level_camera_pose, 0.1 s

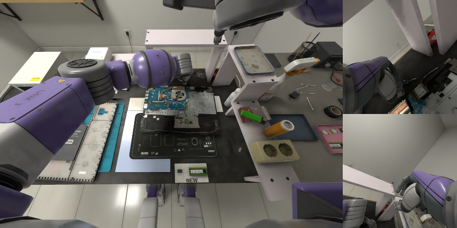R 124 163 316, 16 91 38, 34 -42 84, 24, tips 15 28 124, 24 67 125, 6 66 125, -10 40 66. L 78 480 449, 1 100 4, -20 4 -98, 0, tips 18 -38 106, 19 -52 108, 7 -44 65, -10 -42 57. Base. Head 0 63. Camera 499, 0 89 45, 100 0 0
R531541329516591538534458584024t500500500i500500500m500500500r500500500 L520620362501600504480504402000t500500500i500500500m500500500r500500500 B500500500 E500500

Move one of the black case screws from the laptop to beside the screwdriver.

Lt500498499i500502499r500500501 E500499
